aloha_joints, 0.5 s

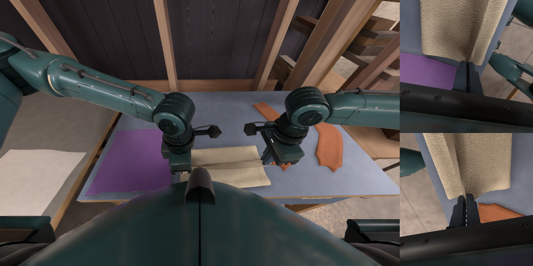R joints 97 60 -101 137 88 -85 -19, 309 -207 865, -1 -1 -100, 100 8 -1, 4. L joints 101 23 -102 129 93 -78 19, 286 47 869, 0 1 -100, -100 -8 0, 3. Torso joints 316. Base. Head 0 50. Camera 107 0 1239, 64 0 -77, 0 -100 0
[1.755, 0.405, -1.787, 2.246, 1.621, -1.366, 0.323, 0.03, 1.684, 1.054, -1.768, 2.385, 1.543, -1.477, -0.328, 0.04, 0.316, 0.000, 0.000, 0.000, 0.000, 0.873]

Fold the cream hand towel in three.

[1.634, 0.363, -1.887, 2.286, 1.469, -1.298, 0.405, 0.00, 1.554, 1.081, -1.862, 2.460, 1.377, -1.415, -0.247, 0.00, 0.319, 0.000, 0.000, 0.000, 0.000, 0.872]
